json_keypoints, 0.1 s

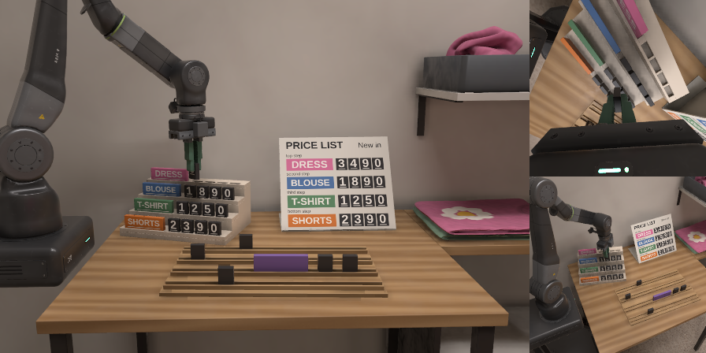R 424 151 980, 0 -1 -100, 74 67 0, 11. Base. Camera 572 -1167 1225, 2 98 -20, 100 -3 -1
{"arm": {"points": [423.4, 151.4, 1099.7, 412.4, 140.2, 979.8, 435.1, 160.9, 979.7]}, "base": [0.0, 0.0, 0.000]}

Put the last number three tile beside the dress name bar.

{"arm": {"points": [424.3, 193.8, 1101.2, 419.5, 185.6, 981.2, 430.1, 202.6, 981.3]}, "base": [-0.1, 0.1, 0.000]}
